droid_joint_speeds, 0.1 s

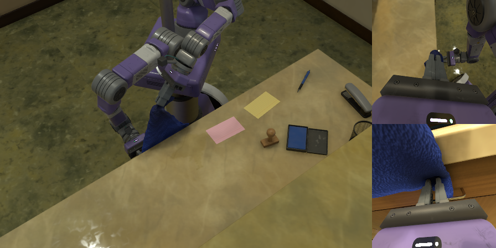R joints 110 55 -5 123 105 96 -13, 64 -538 711, 78 -60 -17, -61 -80 0, 12. L joints -44 79 69 64 131 -53 -43, 106 -469 1006, -39 -60 -70, -66 71 -24, 4. Torso joints 106. Camera 567 -1458 2199, -23 59 -77, 95 30 -5

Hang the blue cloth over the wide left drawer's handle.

[-0.01, 0.17, 0.02, -0.14, 0.03, 0.00, -0.03, 0.87, 0.05, 0.01, -0.07, 0.24, -0.07, 0.19, 0.12, 1.00, 0.001]
